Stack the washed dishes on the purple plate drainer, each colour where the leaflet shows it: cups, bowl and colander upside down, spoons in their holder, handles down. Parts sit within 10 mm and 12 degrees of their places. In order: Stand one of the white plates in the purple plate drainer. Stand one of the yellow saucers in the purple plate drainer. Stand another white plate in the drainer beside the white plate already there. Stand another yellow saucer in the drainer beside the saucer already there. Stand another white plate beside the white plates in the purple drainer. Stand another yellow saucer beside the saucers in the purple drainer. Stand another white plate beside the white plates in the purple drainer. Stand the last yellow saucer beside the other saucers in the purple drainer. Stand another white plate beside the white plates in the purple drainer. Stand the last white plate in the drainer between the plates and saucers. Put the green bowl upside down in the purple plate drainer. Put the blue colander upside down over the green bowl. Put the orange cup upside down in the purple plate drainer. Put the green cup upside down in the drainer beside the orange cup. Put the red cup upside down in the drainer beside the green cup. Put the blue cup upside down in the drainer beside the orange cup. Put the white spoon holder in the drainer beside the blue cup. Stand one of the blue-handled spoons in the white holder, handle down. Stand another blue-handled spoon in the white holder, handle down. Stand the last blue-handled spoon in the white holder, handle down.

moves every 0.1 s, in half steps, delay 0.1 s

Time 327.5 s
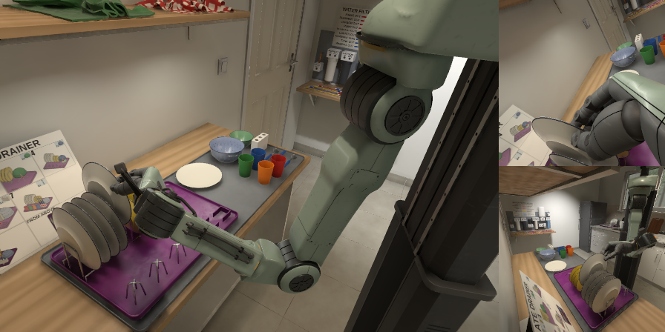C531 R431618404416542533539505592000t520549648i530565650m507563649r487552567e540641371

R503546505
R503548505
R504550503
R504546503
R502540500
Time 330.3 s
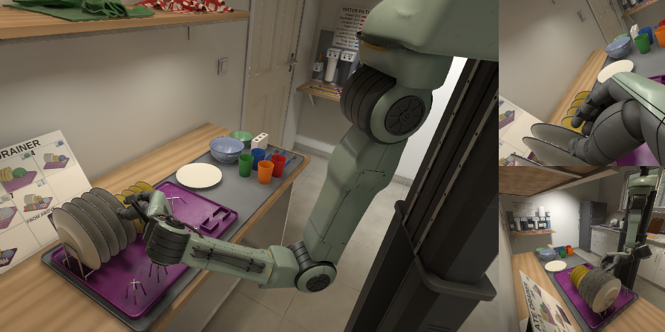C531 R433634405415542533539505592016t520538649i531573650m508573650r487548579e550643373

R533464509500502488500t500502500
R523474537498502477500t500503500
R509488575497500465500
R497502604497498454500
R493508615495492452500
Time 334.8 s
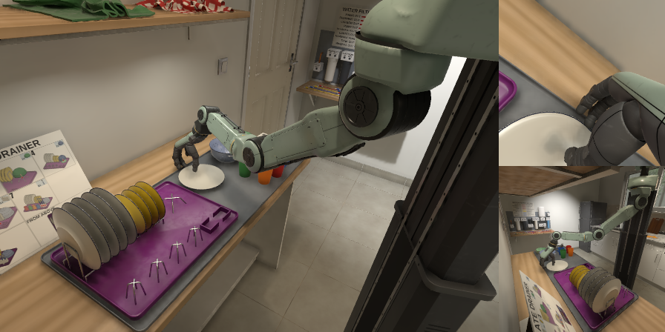C531 R454672521513599493415515551053t519525649i532606651m508588650r487548579e522609441

R577514454i498462498
R584512450494498491500i498448499m501498500
R586510446i497441497
R583512445i497436494m500500501
R580512447492494490500i497433491m500501500
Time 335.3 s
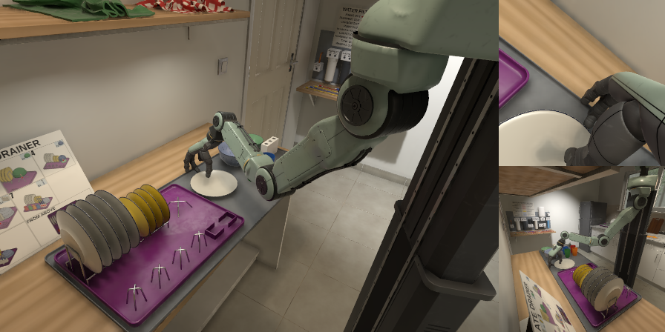C531 R470673512512599494416513553060t519525649i531623648m509586650r487548579e533624429

R578512446i497436491
R576514446i497438490
R574514448490494490500
R569514451
R562514455490494488500
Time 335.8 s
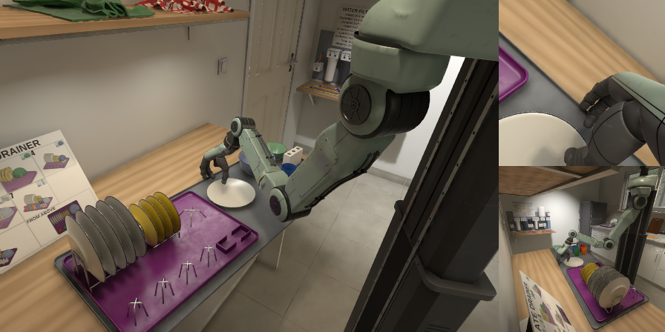C531 R486673503512599494416514553056t519525649i528614649m509587650r487548579e543632419

R555514458488494487500i499441489
R551516461488494487500
R548516463489494485500
R546516462i499441489
R542518464488492487500
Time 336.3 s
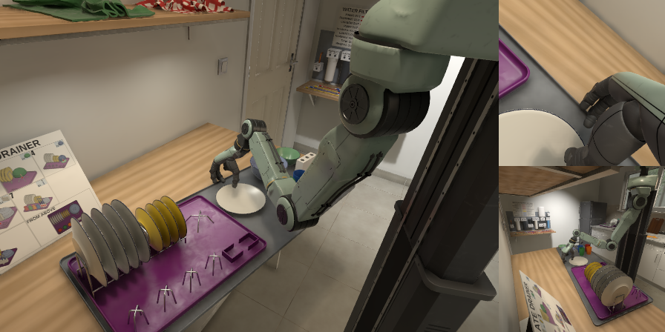C531 R496672497515599492417517553056t519525649i529613649m509587650r487548579e547635413

R537518467
R526516473
R515512477i498441489
R506498481493494493500i498441489
R506478483496492499500
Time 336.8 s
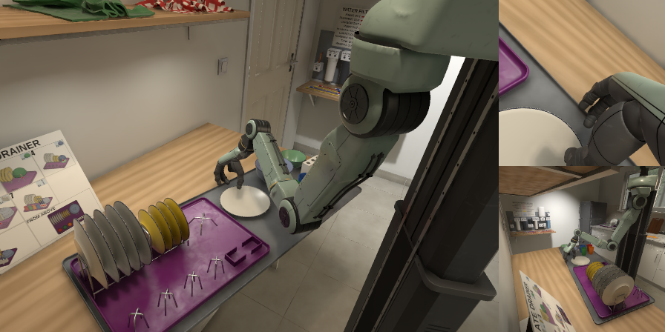C531 R500672496516598491417519553055t519525649i531612649m509587650r487548579e549636412

R517458477497488505500
R530444482502488513500i501513505
R559460473502484519500i502525509
R588478461502480521500i501525508
R602486449502480521500i499515504
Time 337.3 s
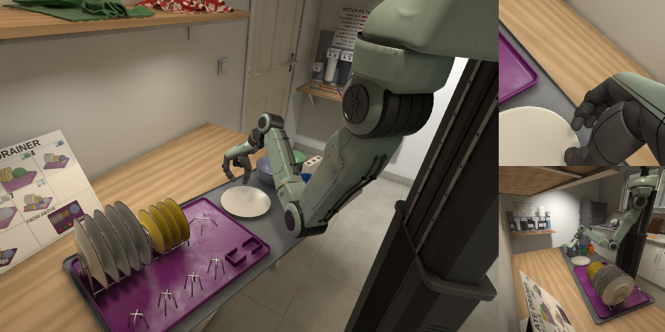C531 R507662490507600494412509546035t520525649i531571646m509587650r487548579e554638409

R605488444504480521500
R601492445508482522500
R596494450510486520500
R584494458509490516500
R562494468508494512500
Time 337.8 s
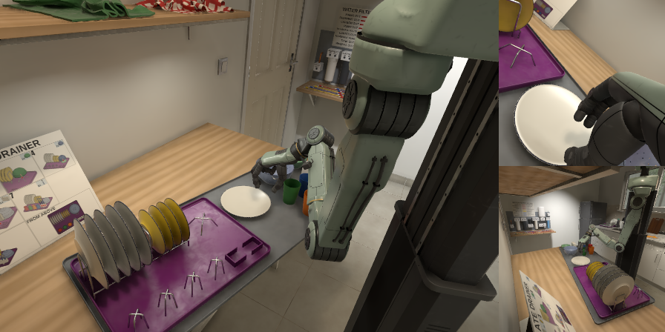C531 R533659476486599502406486530042t520525649i530586650m509587650r487548579e565642393

R537498479505496507500
R514500491
hold
hold
hold
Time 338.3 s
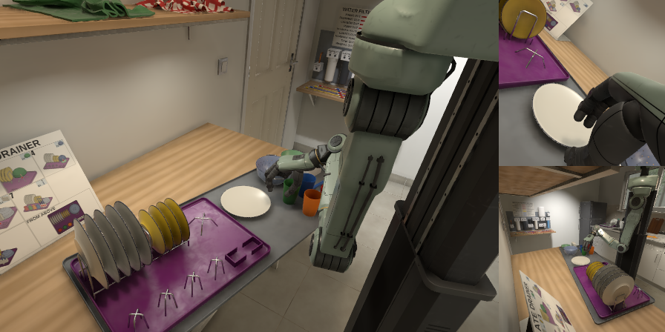C531 R542658471480598506406479526042t520525649i530586650m509587650r487548579e566643388

R501506496502500509500t500506500i500497500m500497500
R502514492504500519500t500508500i500495500m500495500
R501526486507498534500
R497536483511498547500t500505499i500495500m500495500
R498540481514500554500i500495500m500495500
